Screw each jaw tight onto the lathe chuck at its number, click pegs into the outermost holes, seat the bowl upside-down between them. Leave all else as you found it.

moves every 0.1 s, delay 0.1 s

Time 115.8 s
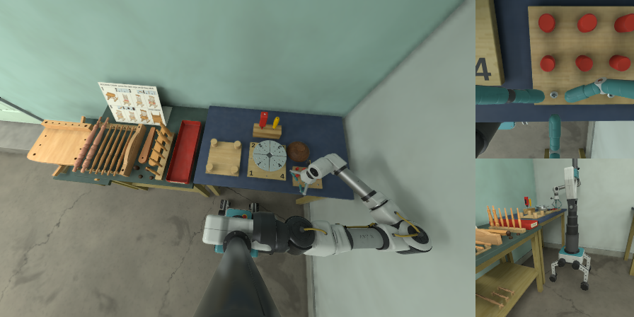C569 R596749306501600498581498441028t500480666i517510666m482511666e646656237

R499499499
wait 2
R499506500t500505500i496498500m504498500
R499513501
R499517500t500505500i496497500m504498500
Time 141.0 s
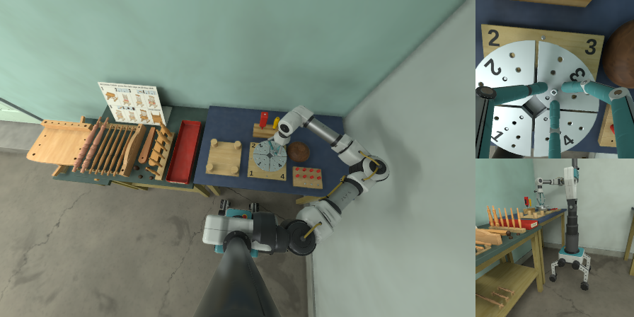C569 R558725351500600500586500449023t500482699i516509699m485509699e627651296

hold
hold
Rt500502500i499499500m502499500
R500499499t500504500i497498500m503498500
Rt500504500
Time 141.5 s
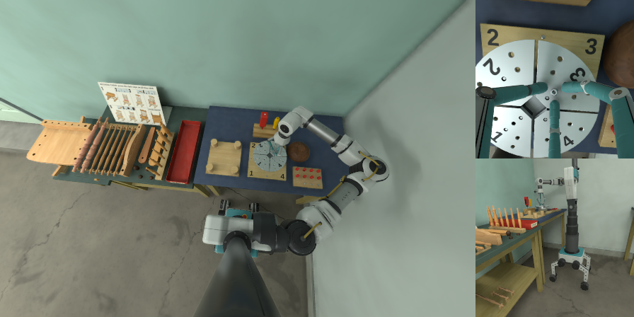C569 R558725351500600500586500449022t500482699i515509699m485508699e627651296

Rt500504500i497498500m503498500
Rt500504500i497498500m503498500
Rt500504500i497498500m503498500
Rt500504500i497498500m503498500
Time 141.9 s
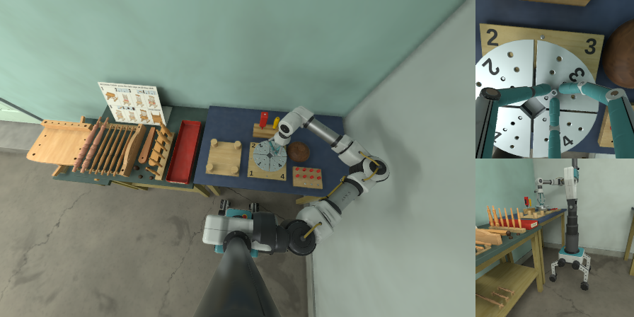C569 R559725351500600500586500449012t500488699i512506699m489506699e627651295

Rt500504500i497498500m504498500
Rt500499500i500501500m500501500
Rt500503498i495498498m505498498
Rt500504498i495497498
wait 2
Rt500502499i498499499m502499499
R499498499t500499500i500501500m500500501
R499497499i501501500m499501500
R499496499t500498500i502501500m498501500
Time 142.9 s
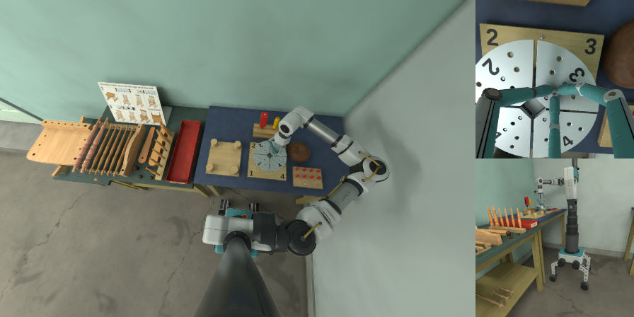C569 R559725351500600500586500449009t500489699i510506699m491505699e627651295

R499495499t500498500i502501500
R498493499t500497500i503501500m497502500
R498490499t500491500i507504500m492505500
R498486499t500486500i512507500m488507500
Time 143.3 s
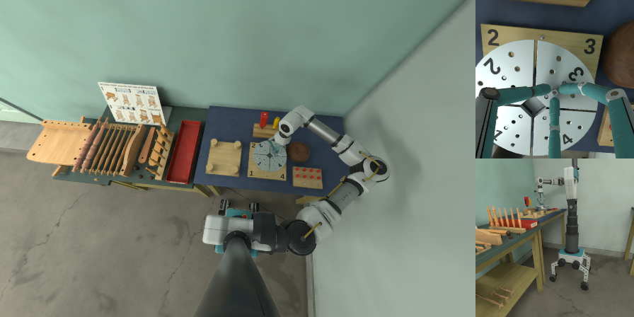C569 R559724351500600500586500449015t500486699i512507699m488507699e627651295

R499483499t500483500i515508500m485509500
R499481499e501492498
R499485499i506503500e501493498
Rm498501500e501494498
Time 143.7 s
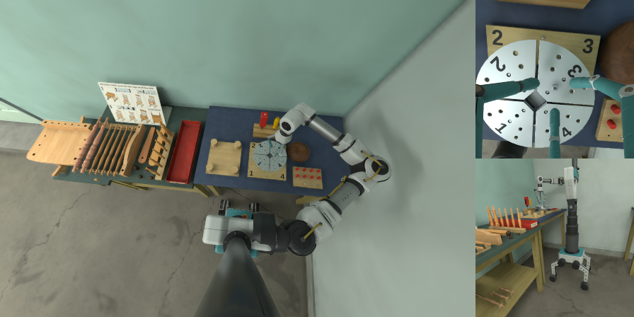C569 R559719351500600500586500449051t500468699i528516699m472516699e627649295

hold
hold
hold
Rt500499501
Rt500490503i508505503m492505503
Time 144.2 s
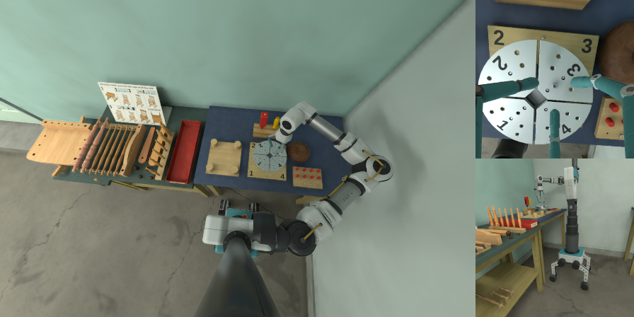C569 R559718351500600500586500449053t500467699i529516699m472517699e627647295

Rt500470505i526515505m474515505
Rt500455502i542525502m457524502
Rt500456498i543525497m457525497
Rt500468495i528516495m472516495
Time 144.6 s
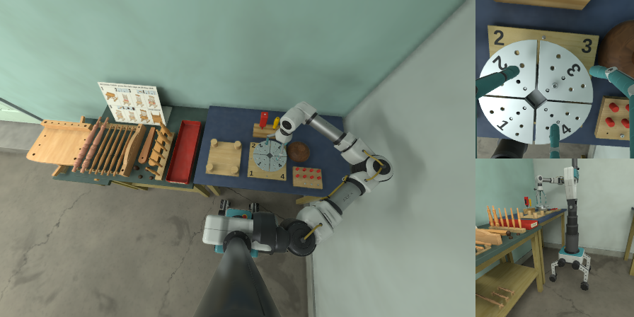C569 R559718351500600500586500449134t500427704i564537704m436537704e627647295

Rt500484497
hold
hold
R500497498t500503500i497499500m502499500
R501494496t500509500i492496500m507496500
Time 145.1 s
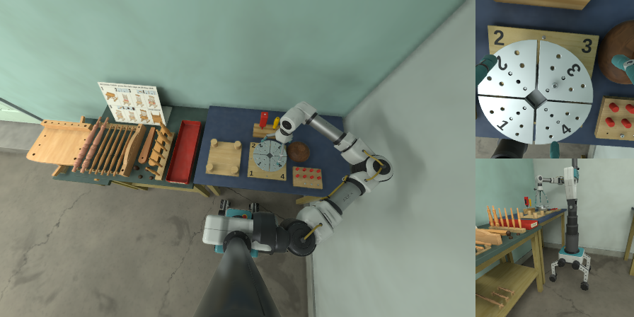C569 R559718351500600500586500449175t500404700i583548699m417548699e627647295

R506492492500501500500t500512500i489494500m510494500
R512492486t500511500i490494500m510494500
R519494479t500511500i490494500m510494500
R526496473500502500500t500511500i490494500m510494500
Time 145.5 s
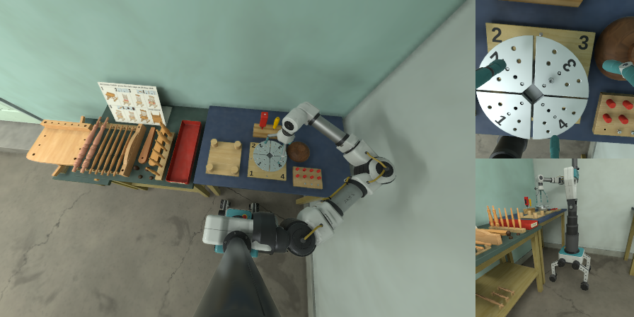C569 R561716348500600500585500448150t500418700i570541700m429541700e629647293

R532499466t500511500i490494500m510494500
R537503462500502500500t500511500i490494500m510494500
R540507459500502500500t500511500i490494500m510494500
R541510457499502500500t500511500i490494500m510494500
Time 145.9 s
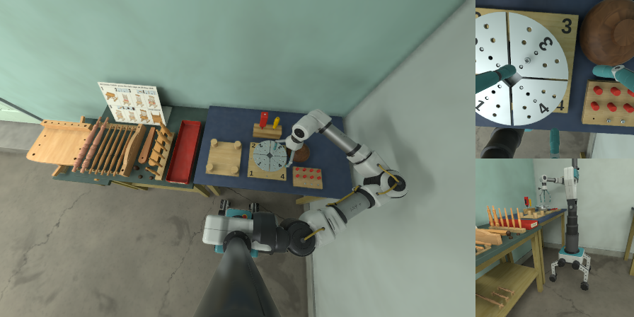C569 R571716339500600501585500447119t500433700i557533700m443533700e636648281

R540513457499502500500t500511500i490494500m510494500
R540515458499502500500t500511500i490494500m510494500
R539519459500502500500t500511500i490494500m510494500
R539522460500502499500t500512499i490494495m510494497
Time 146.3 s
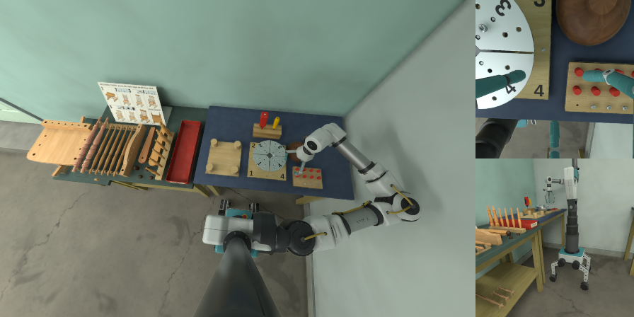C569 R584721326499600500583501445090t500448700i544525700m456525700e643651262

R537526461500502499500t500512489i490494485m511494487
R535530462500502499500t500512478i490494474m510494477
R533535465500502500500t500512471i490494475m510495473
R530538468499502500500t500511480i491495484m508495482
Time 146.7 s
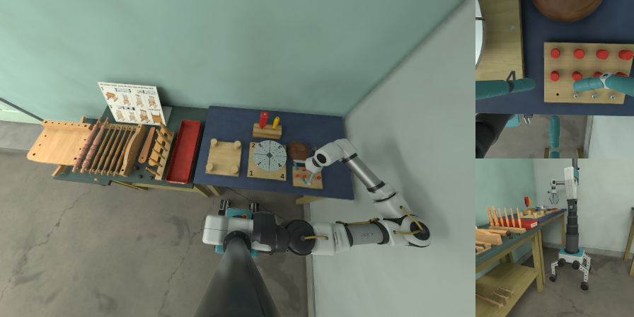C569 R596729314500600501582500443054t500465682i528516678m471516681e646654243

R524540474t500511491i492496494m508495492
R518539480t500501497i499500497m501500497
R511536487t500503498i496498498m504498498
R507530492t500501500i499499500m501499500
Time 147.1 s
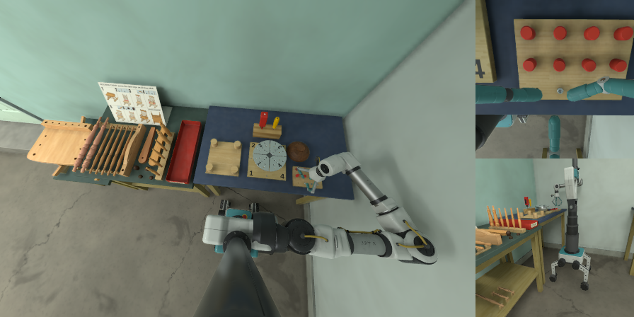C569 R604742307500600500581500442037t500475667i521512667m478512667e645655230

R503522495t500505500i497498500m504498500
R501515497
Rt500501501i500500501m501500501
R499503499t500499501m499500501
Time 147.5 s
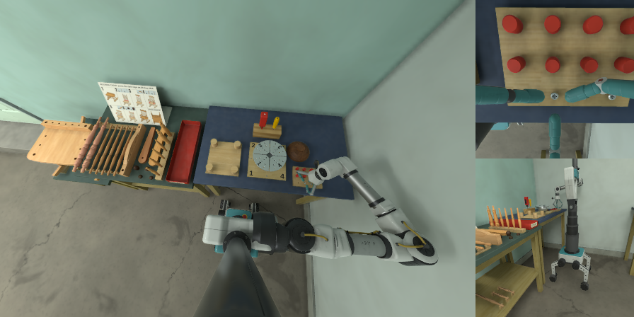C569 R605749305500600500581500442029t500479667i518510667m482511667e645655229

hold
hold
hold
R498505499t500505500i496497500m505498500
R498511500
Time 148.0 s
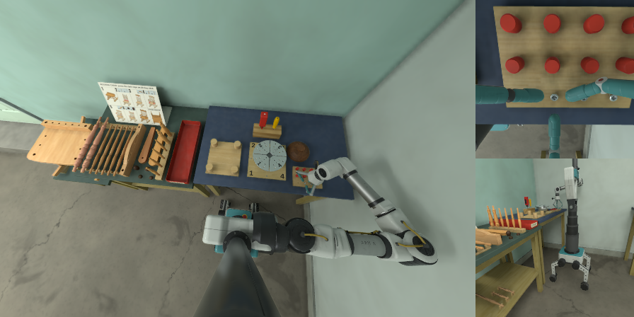C569 R606750305500600500581500442030t500478668i519511668m481511668e645655229

R498514500t500505500i496497500m505497500
R499512500t500505500i495498500m505497500
R499507499t500505500i495498500m505497500
Rt500505500i495498500m505497500
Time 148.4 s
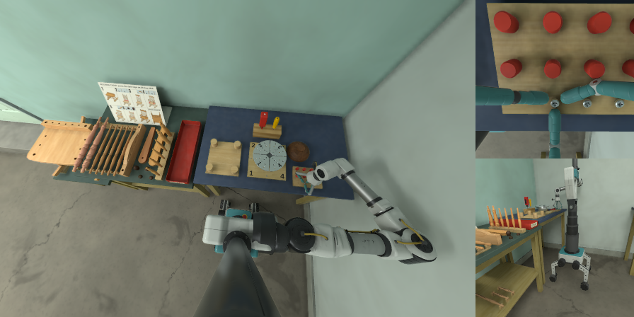C569 R605754305500600500581500442015t500486668i512507668m488507668e646656230

Rt500505500i496497500m505497500
R499500499t500505500i496497500m505497500
Rt500501499i498499498m502499498
hold
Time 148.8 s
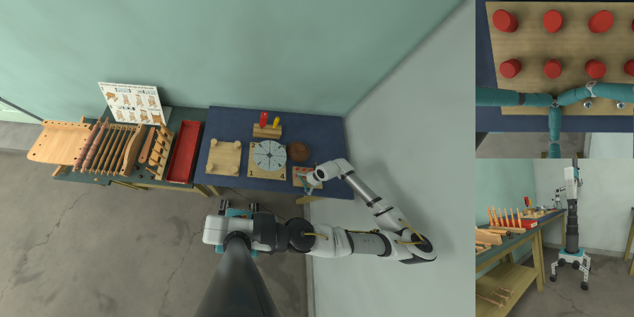C569 R606755305500600500581500442007t500491668i509505668m492505669e646656231

hold
hold
Ri499499500
hold
hold
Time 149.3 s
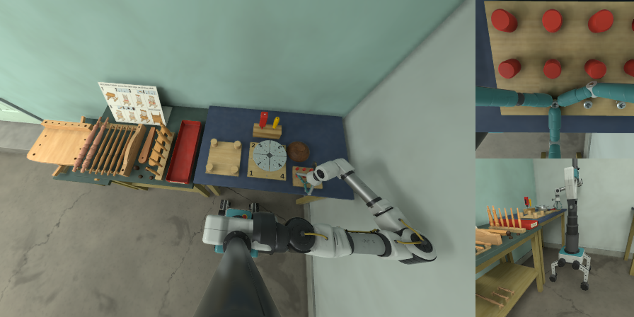C569 R606755305500600500581500442007t500490667i509506667m492505667e646656230

R499500500
R499501500
hold
hold
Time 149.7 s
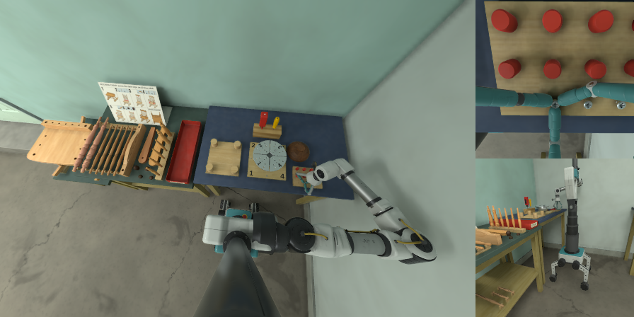C569 R606755305500600500581500442007t500490666i509506667m492505667e646656231

R499498499
R499496499
R499493499
R499491499i498499498
R499489500
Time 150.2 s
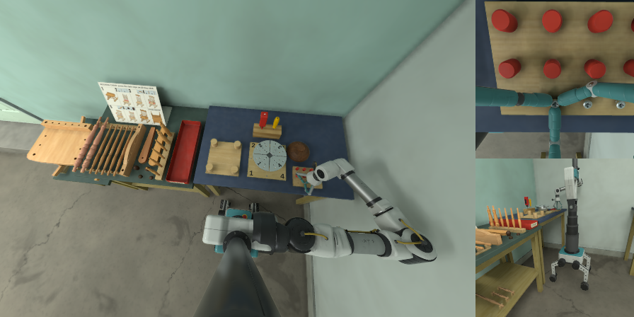C569 R606755305500600500581500442008t500490667i510506668m492505667e646656230

R498487500
R496485501i498499499
R492481502
R484477507
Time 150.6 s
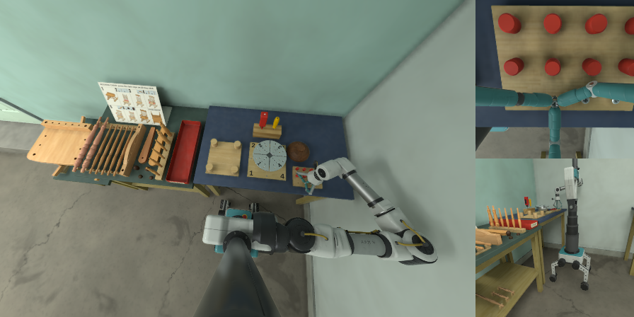C569 R605751305500600500581500442007t500490667i509505667m492505667e645655230

R474473512
R463469518
R454467522
R447467525e499497556
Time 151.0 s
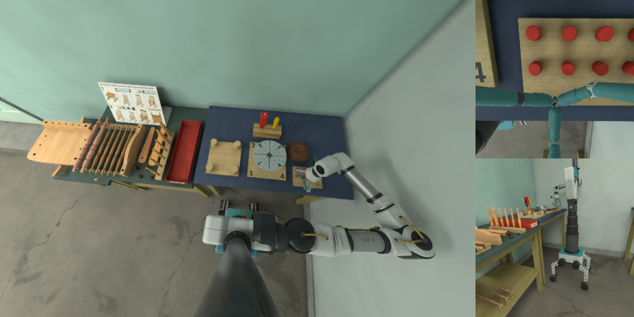C569 R599744309500600500581500442008t500490667i509505667m492505667e646655235

R443468527e495493563
R441470528
R440472529
R439475529
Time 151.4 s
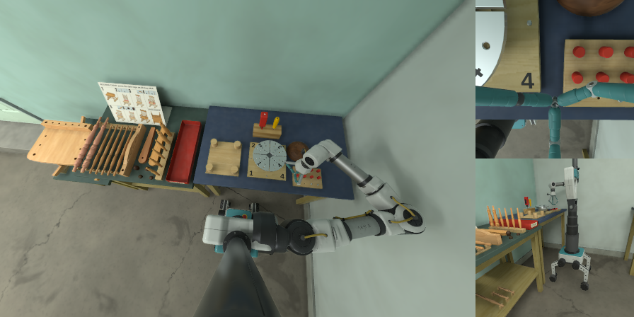C569 R582734317500600500581500442008t500490667i509505667m492505667e644654255

R438477530
R437480530e470490570
R437483530e466490567
R440489529e466492560
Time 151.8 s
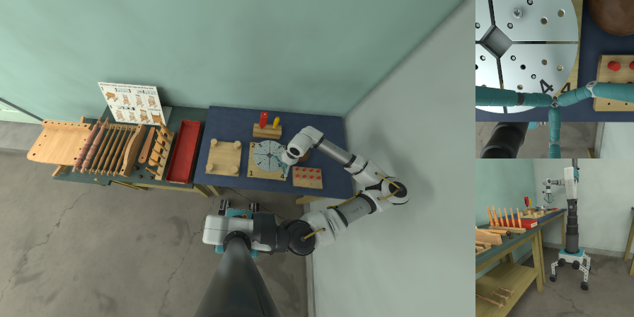C569 R564727326500600499581500442008t500490667i509505667m492505667e637651278

R444496526e465495553
R454505521e472501540
R465512516
R479515509
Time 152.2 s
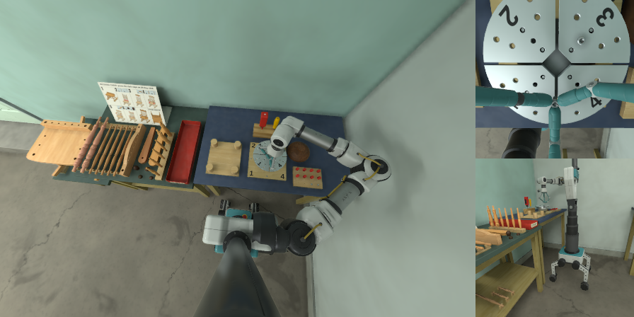C569 R546725335500600499581499442008t500490667i509505667m492505667e626649297

R489513504
R496509501
hold
R499501500501500500500
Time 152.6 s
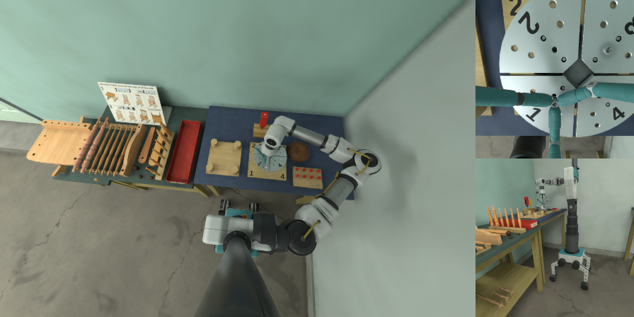C569 R542729337500600499581500442008t500490667i509505667m492505667e622651302

hold
hold
hold
R498499498
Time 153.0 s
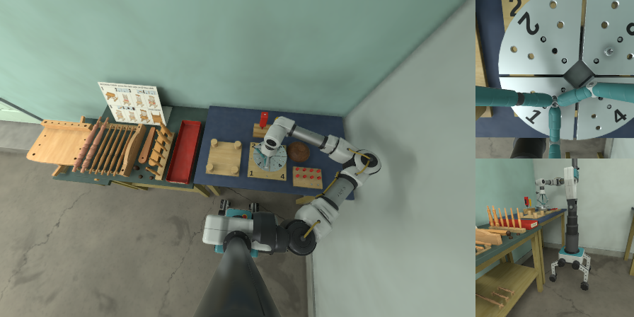C569 R541730338500600500581500442008t500490667i509505667m492505667e622651302

R498500497
R498501496
R498503497
R499504498
R499505499i498500500m502499500
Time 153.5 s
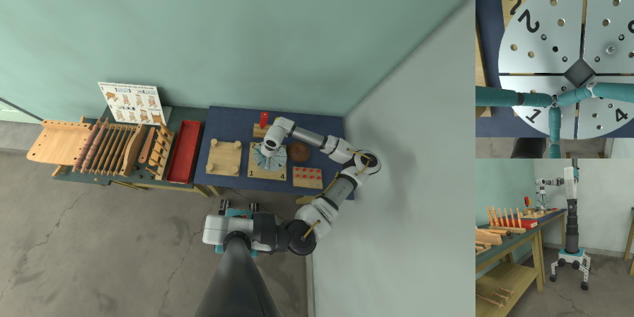C569 R541730337500600500581500442008t500490667i509505667m492505667e622652302

R499505499
R499505499
R499504499
hold
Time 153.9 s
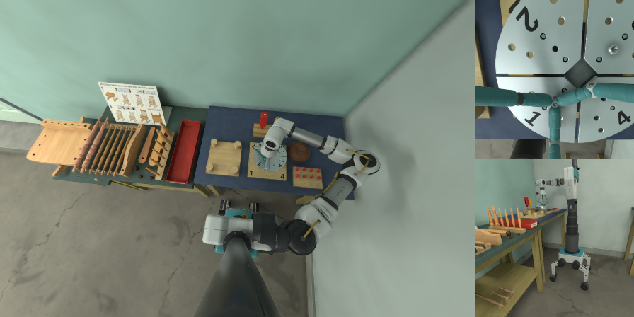C569 R541732337500600500581500442008t500490667i509506667m492505668e622652302

hold
hold
hold
R498498499i499499500m501500500
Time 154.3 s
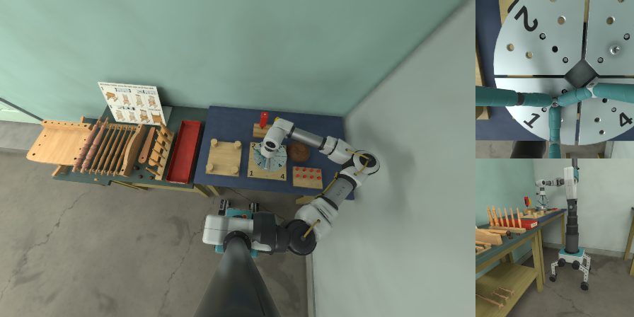C569 R541733337500600500581500442008t500490667i509506667m492505668e622653302

Rt500501500i499500500m500500501
R499497499t500499500i501501500m499500500
R499496499t500498500i502501500m498501500
R499495499t500497500i502501499m498501499
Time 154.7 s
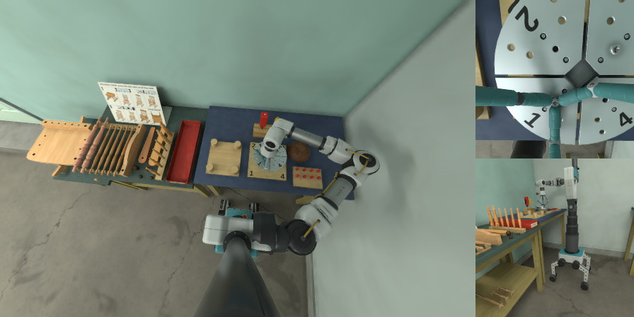C569 R541733337500600500581500442009t500489667i510507668m491505668e622653302

R499493499t500496500i504502500m495503500
R499490499t500491500i508504499m491505499
R500486499i507503500
R504483497
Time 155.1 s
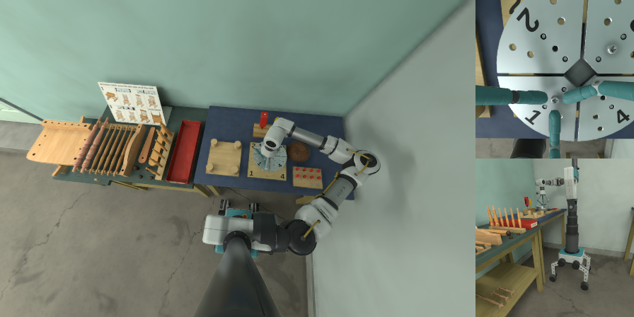C569 R541731337500600500581500442025t500481667i516510667m484509668e622652302

R510481494
R524485487
R539491481
R555500474
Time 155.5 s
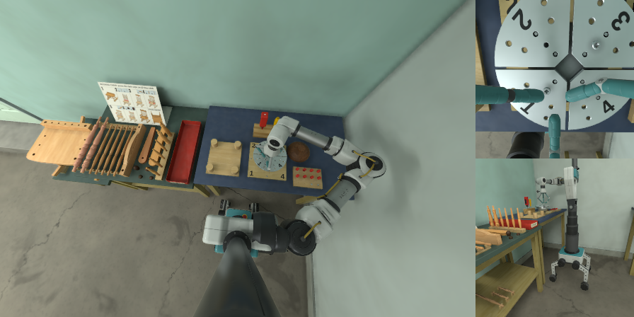C569 R546726335500600500581500442030t500479667i519511667m481511667e625650299

R565508469
R570514467
R571518466
R571521466
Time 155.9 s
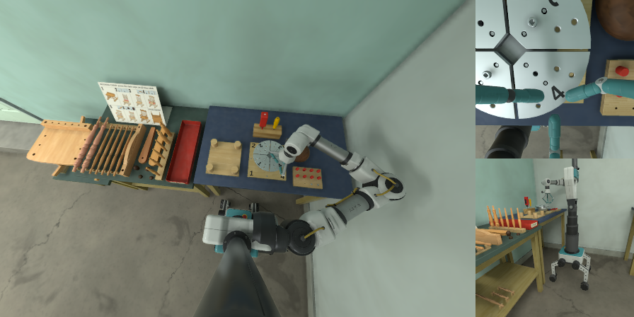C569 R566729326499600500581501442030t500479667i519511667m481511667e637652279

R570523466
R570525467
R569526467
R568527468
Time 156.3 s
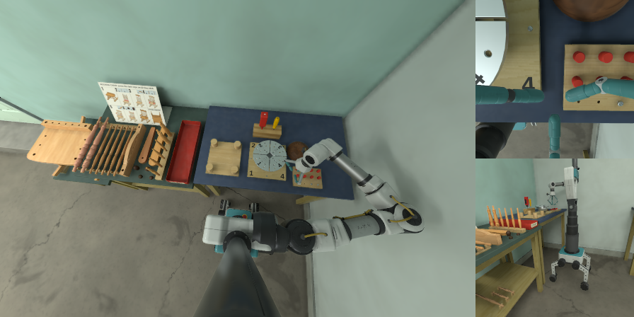C569 R588736316499600500581501442030t500479667i519511667m481511667e645655252

R565528469
R557527473e497501443
R547524477
R534519483
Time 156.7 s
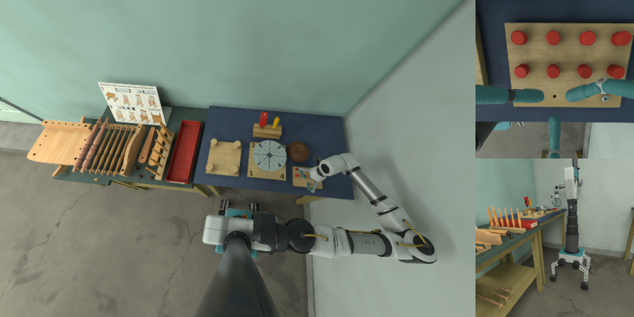C569 R608745307499600500581500442030t500479667i519511667m481511667e646655230

R521514489
R511509494
hold
hold
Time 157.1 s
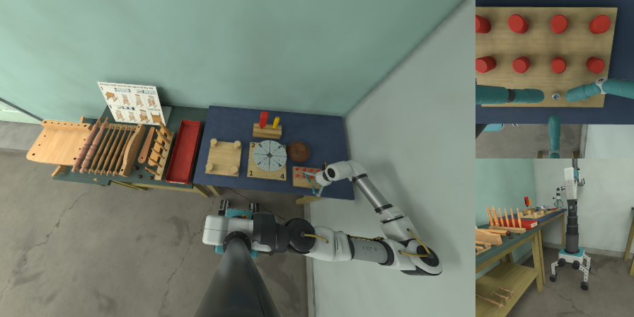C569 R615749304500600500581500442030t500479667i519511667m481511667e644654223

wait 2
R498504500t500502500i498499500m502499500
R498510500t500505500i496497500m504498500
R498513500m504498500
R499512499t500504500i496498500m504498500
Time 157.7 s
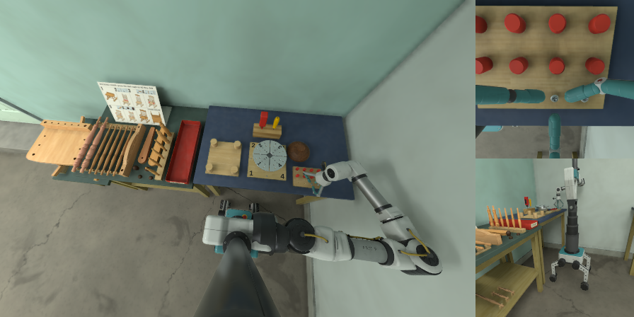C569 R615751304500600500581500442026t500481667i517510667m483510667e645654223

Rt500504500i496498500m504498500
R499503499t500504500i496498500m504498500
Rt500504500i496498500m504498500
Rt500504500i496498500m504497500
